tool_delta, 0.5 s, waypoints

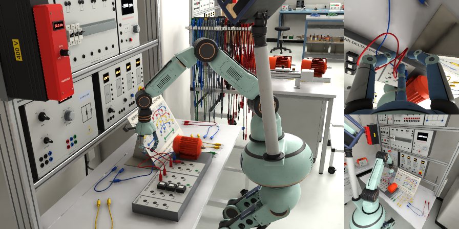R -143 743 1480, 0 100 0, 37 0 93, 30, tips 0 -23 147, 20 11 147, -20 12 147. Base. Camera 881, -1 36 93, 100 3 0

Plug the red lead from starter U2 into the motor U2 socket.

R500500500500500500481t500510500i491495500m508496500 B500500500
